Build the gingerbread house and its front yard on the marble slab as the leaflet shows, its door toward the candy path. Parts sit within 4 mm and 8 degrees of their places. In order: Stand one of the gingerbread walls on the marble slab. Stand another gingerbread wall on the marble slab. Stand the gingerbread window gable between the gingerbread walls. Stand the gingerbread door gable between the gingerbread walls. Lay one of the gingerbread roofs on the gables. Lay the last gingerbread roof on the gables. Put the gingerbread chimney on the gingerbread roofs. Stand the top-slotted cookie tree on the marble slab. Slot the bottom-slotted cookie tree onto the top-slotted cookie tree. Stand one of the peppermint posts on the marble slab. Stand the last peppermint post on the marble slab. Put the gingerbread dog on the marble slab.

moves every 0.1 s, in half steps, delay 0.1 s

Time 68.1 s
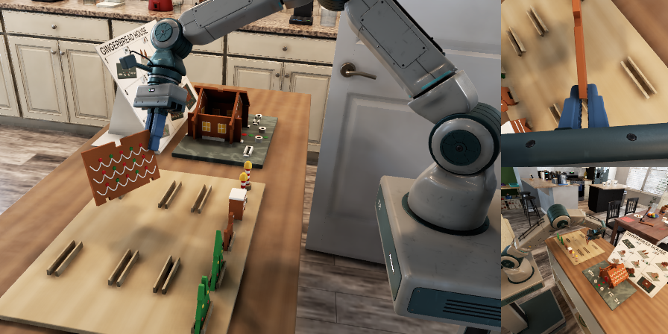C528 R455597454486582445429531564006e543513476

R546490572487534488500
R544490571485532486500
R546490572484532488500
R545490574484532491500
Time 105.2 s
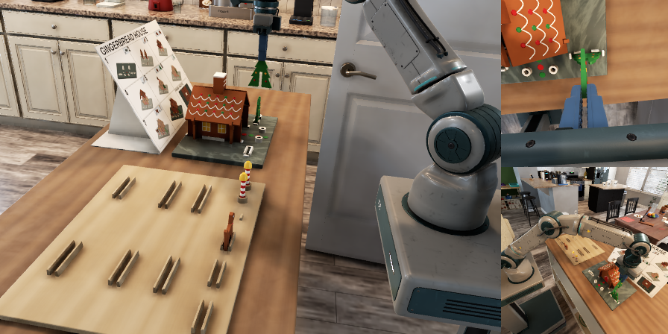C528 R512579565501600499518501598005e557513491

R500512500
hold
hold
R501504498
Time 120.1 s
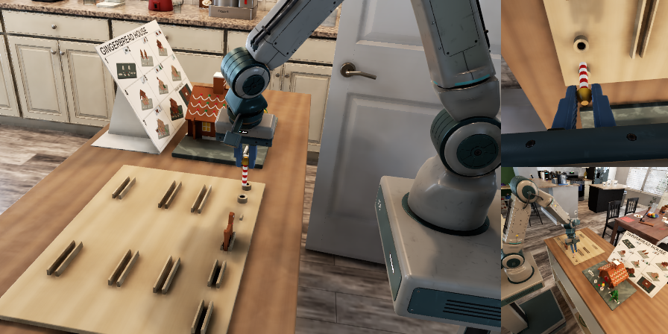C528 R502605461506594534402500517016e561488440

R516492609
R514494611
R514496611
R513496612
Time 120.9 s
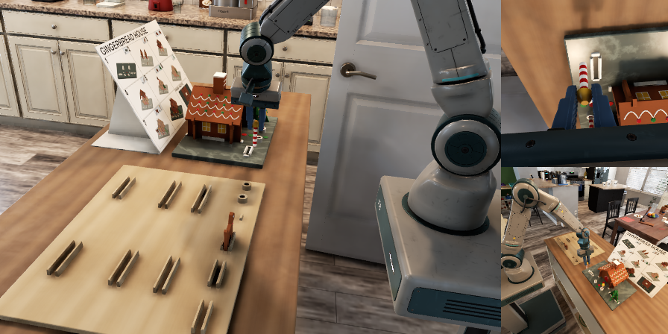C528 R508603503507594533402501518016e564489453

R514500608
R513504602
R510514577
R507522548502500501500
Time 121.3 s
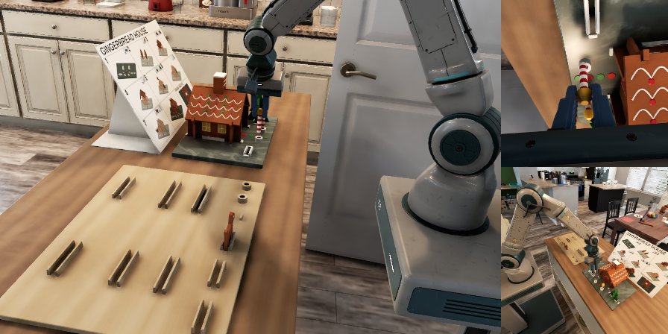C528 R512604526507594533402501518016e563493465

R503518520
hold
hold
hold
R498506499
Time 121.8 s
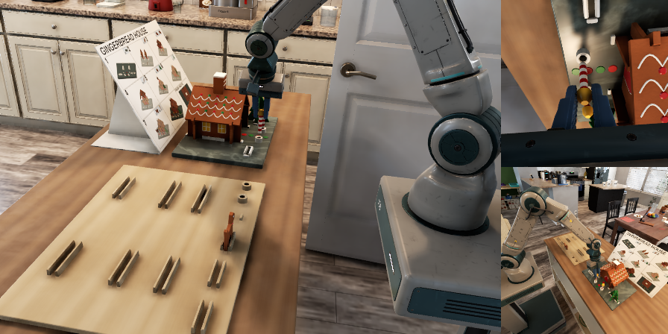C528 R512606528507594533402500518016e562495466

R500510500
R500514500
R500514500
R500514500
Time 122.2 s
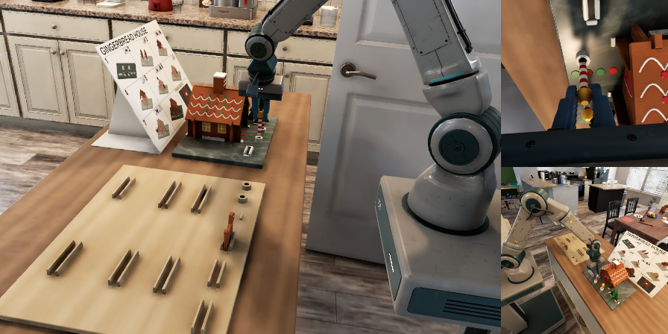C528 R512609528507594533402500518016e560496467

R500514500
R500516500
R500518500
R500512500
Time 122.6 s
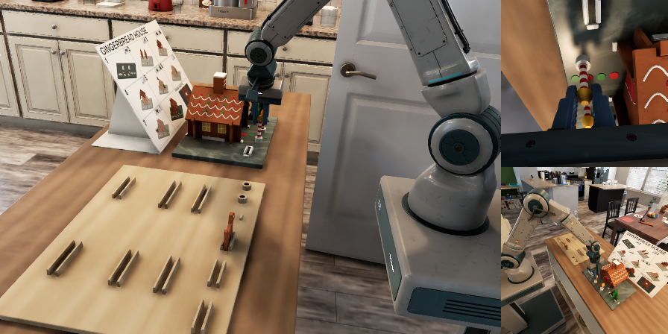C528 R512612528507594533402500518016e559497468

hold
hold
R500500500499500502516
hold
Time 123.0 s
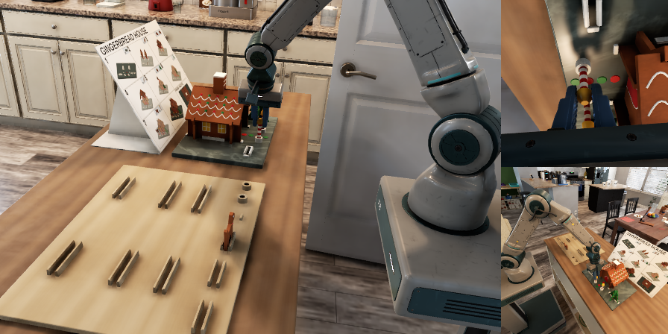C528 R512613528506594533402500518018e559497468

hold
hold
R500490497
R499476492
R497458480
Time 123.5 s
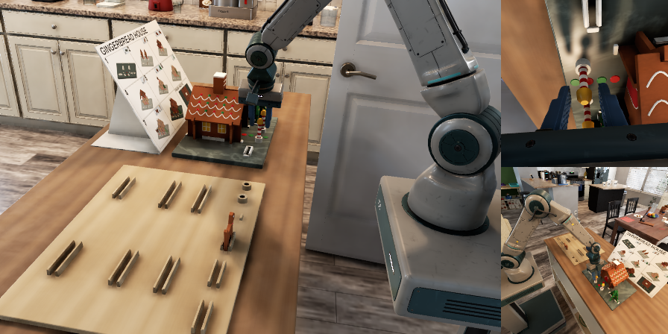C528 R512612528506594533402500518032e560496467

R497446468
R492452444497500500505
R486474415493500500500
R485494394490500500500
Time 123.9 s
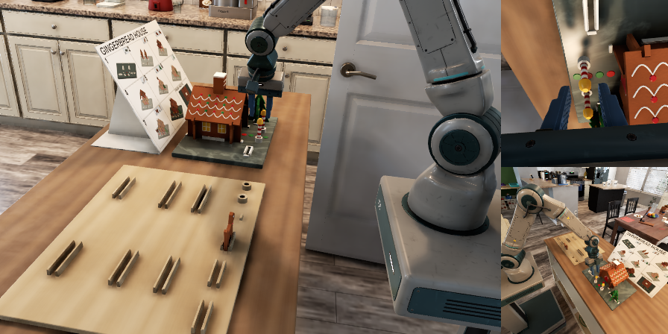C528 R511603521506594533402499518037e564492463

R482502384489500502500
R485502384490500503500
R485502384489500502500
R484502385489498502500
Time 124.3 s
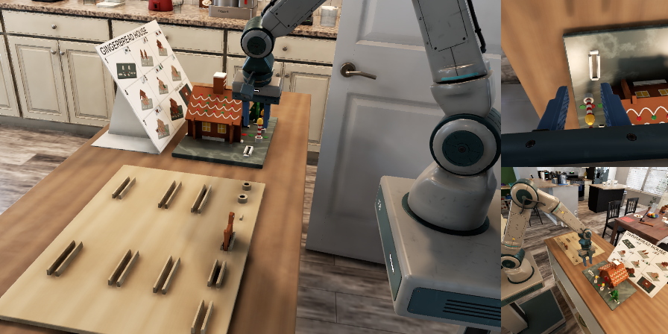C528 R507602496504597526402499518037e566488453

R484504385489498502500
R485504384489500502500
R485504384487500500500
R484504385487500500500
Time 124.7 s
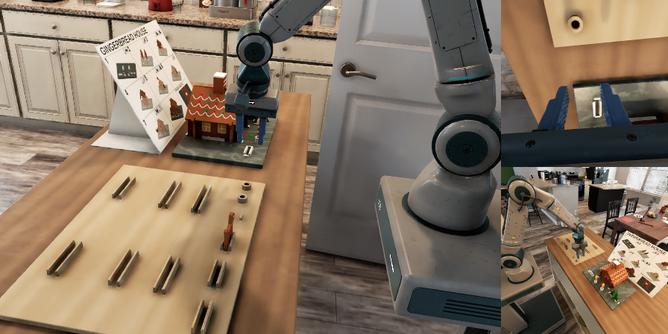C528 R503603472503598518402500518037e566487447

R484502385489500502500
R485502384489500502500
R485502384489500502500
R484504385489498502500
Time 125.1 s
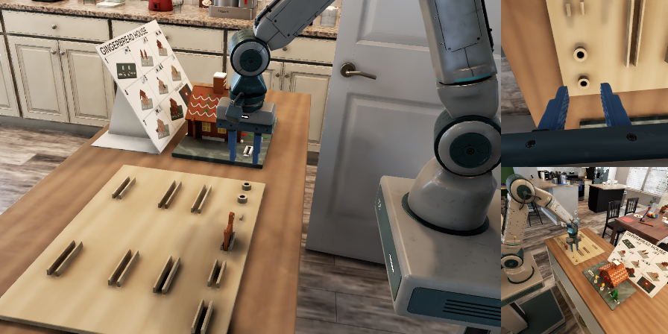C528 R500604452502599512402500518037e565487443

R484504385489498502500
R484504388489500502500
R484508388489500502500
R485514406492500501500
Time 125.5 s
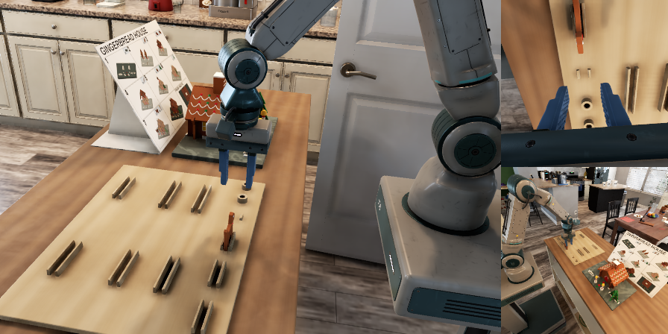C528 R496604426501600504402500517037e560488437

R490522433494500501500
R496522465
R498514486497500500500
R500504497
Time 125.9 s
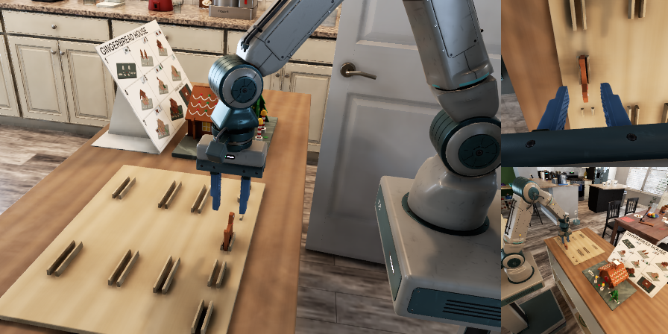C528 R494608414501600501402500517037e556491435

hold
hold
R500516500
R500532500
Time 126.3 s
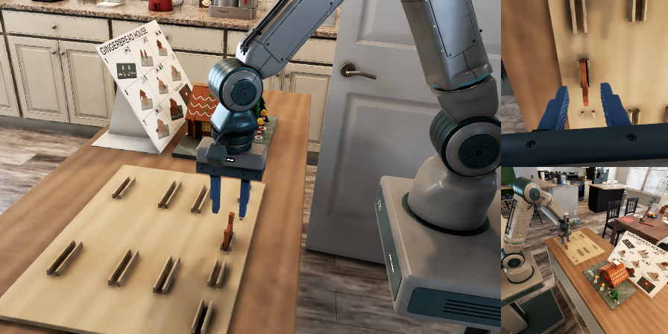C528 R494609413500600500401500517037e555491435

R502548501
R502552501500500500486
R502546501
R500534500
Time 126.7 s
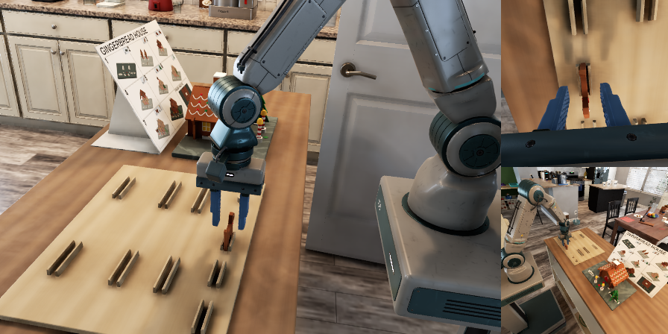C528 R494617414500600500401500517024e551494435

R500520500
hold
hold
R500498500500500500477
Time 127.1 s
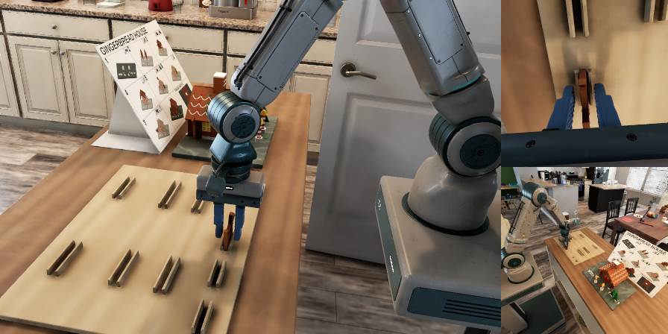C528 R494622414500600500401500517023e548496435

hold
hold
hold
R500498500
R500482500
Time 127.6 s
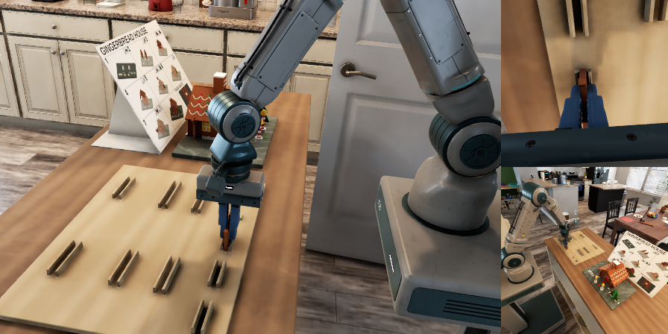C528 R494622414500600500401500517006e548496435

R501466506
R503458530
R506464559503500500500
R507474590504500498500
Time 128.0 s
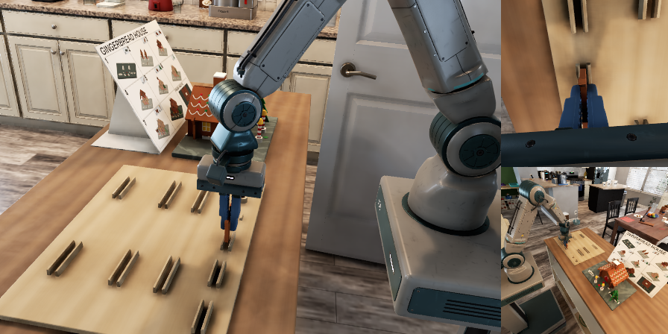C528 R495615417500600500401500517006e553492437

R510486610504500498500
R511494618506502499500
R513498620506502499500
R511496618506500499500
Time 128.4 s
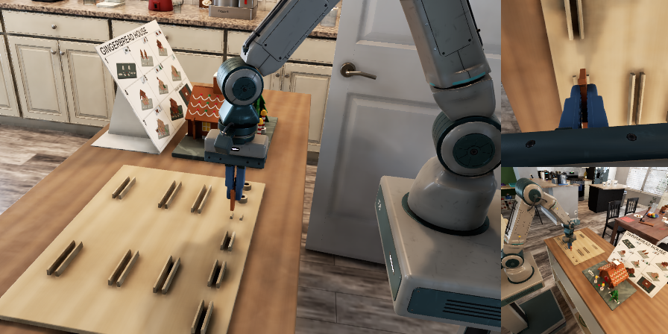C528 R497613439501600503402500518006e558490445

R511496618506500499500
R510496620506500499500
R510498617506500499500
R510498617506500499500
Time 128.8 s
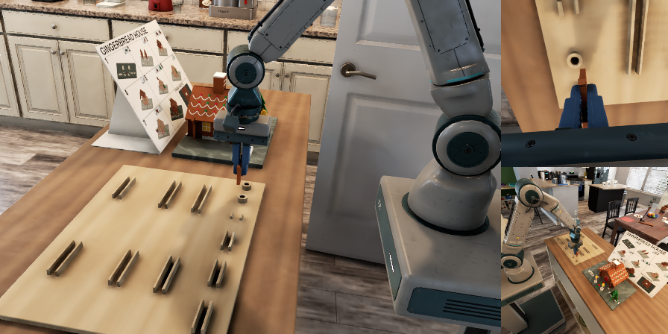C528 R500612463502600506402501518006e560491453

R511498618506502499500
R510496620506502499500
R511498618506500499500
R511500616506500499500
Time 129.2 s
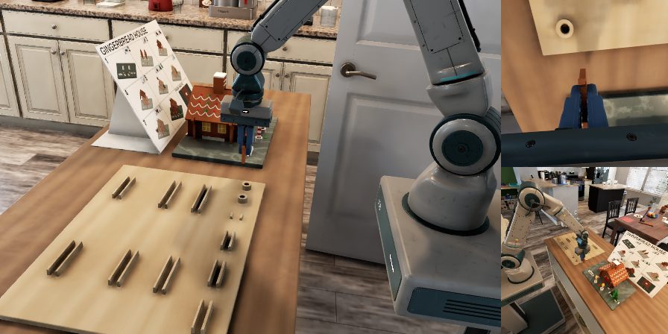C528 R502611487503600509402501518006e561493461

R511504608506500499500
R508514583
R505524554503500500500
R502520524
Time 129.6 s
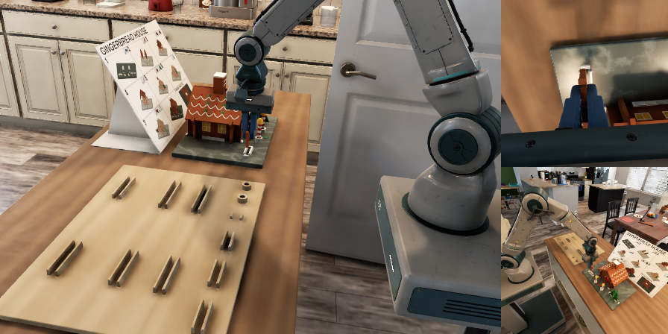C528 R504613507503599512402501518006e560497469

R500508507
hold
hold
R498508499
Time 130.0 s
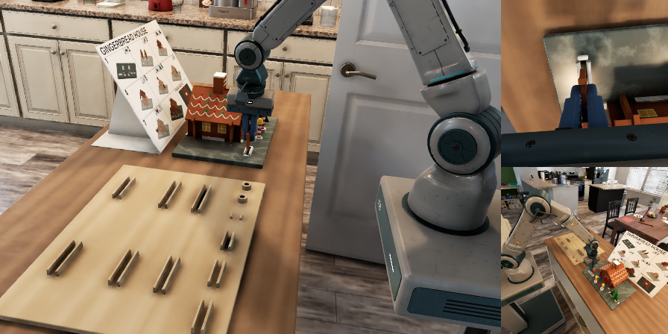C528 R504615509503599513402501518006e559497470

R498518499
R501522498
R501518498
R501510496502500501500
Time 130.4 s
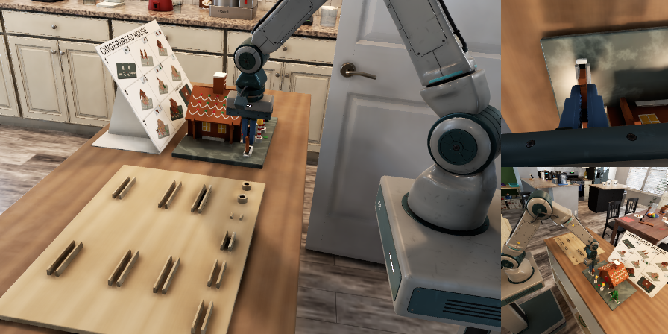C528 R504618508503599513402501518006e558498470

R499506494500500500500
R500504497493500502500
R500504500486500502500
R500506503480500503500
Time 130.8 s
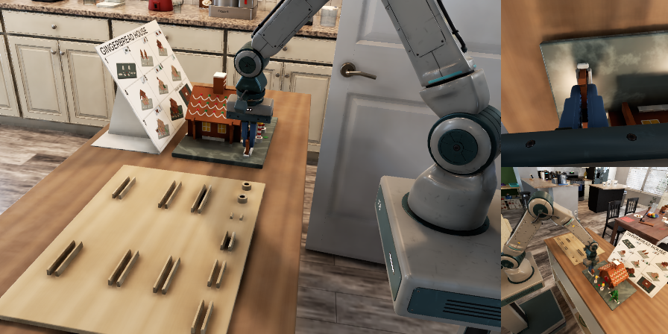C528 R504620508502599510402500518006e558499473

R499506502482500504500
R500506500488500503500
R500502500
hold
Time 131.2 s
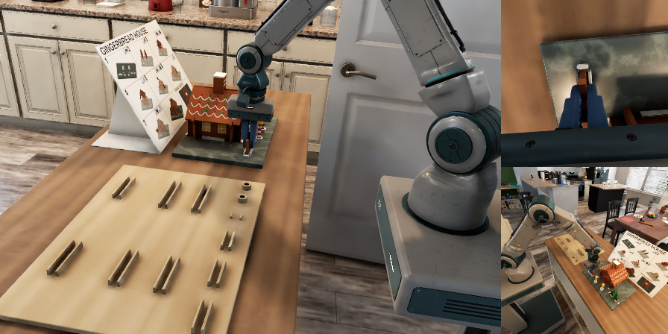C528 R504621508500600500402500518006e560501478

hold
R500500500500500500515
hold
hold
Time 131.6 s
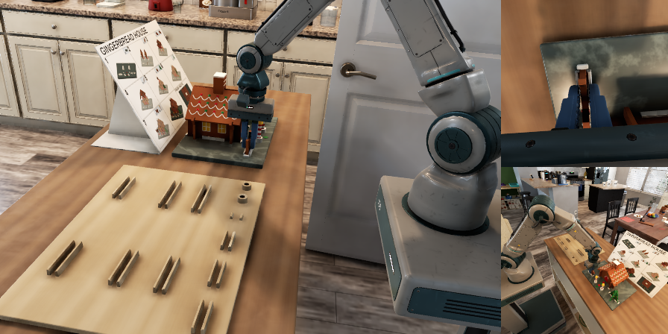C528 R504621508500600500402500518021e560501478

hold
R500490500
R500476500
R500454500
R500438500
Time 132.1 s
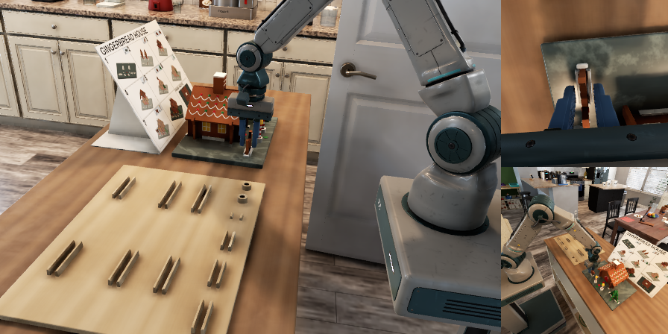C528 R504618508500600500402500518021e562499476

R501428498
R505424496
R513424492500500500539
R524430485
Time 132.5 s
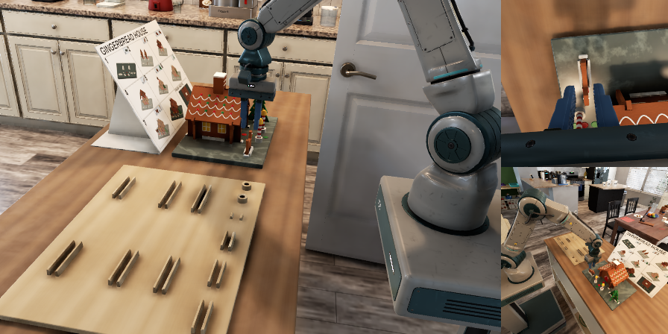C528 R505603508500600500402500518021e569493470

R527440480
R525454484
R517472488
R509488494
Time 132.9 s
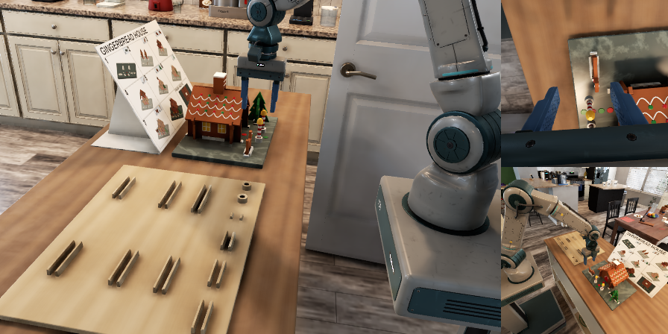C528 R510592504500600500402500518060e575488464

hold
hold
hold
hold
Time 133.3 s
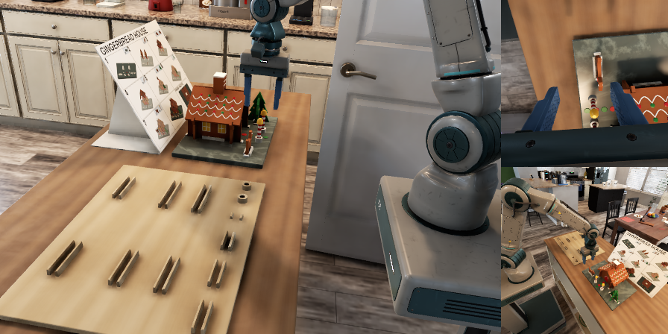C528 R510591504500600500402500518060e575488464

hold
hold
hold
hold
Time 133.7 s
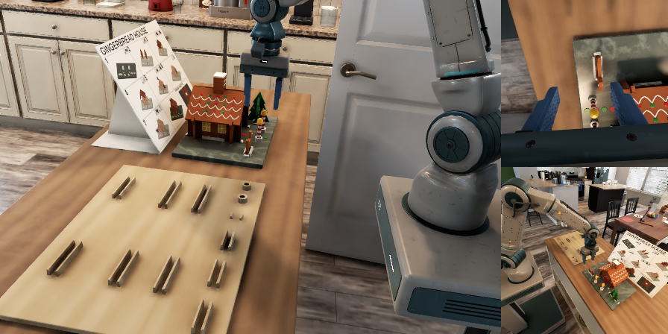C528 R510591504500600500402500518060e575488464

hold
hold
hold
hold
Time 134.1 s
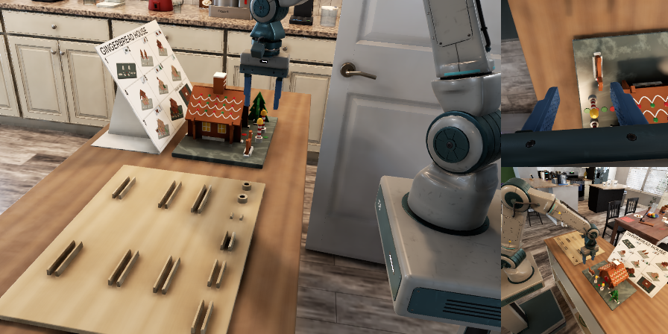C528 R510591504500600500402500518060e575488464

done
